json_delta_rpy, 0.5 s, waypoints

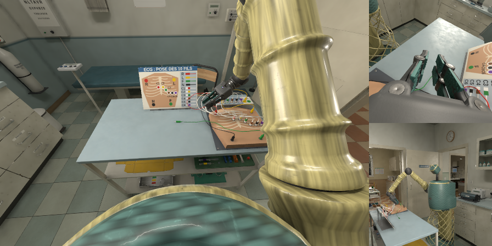R 680 -220 1004, -22 82 -53, 97 26 -1, 21. Base. Head -8 47. Camera 129 -11 1452, 68 -9 -73, -14 -99 0

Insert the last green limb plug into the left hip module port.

{"arm": {"position": {"x": 33.1, "y": 136.6, "z": -127.0}, "rotation": {"roll": 10.4, "pitch": 2.5, "yaw": -24.1}}}
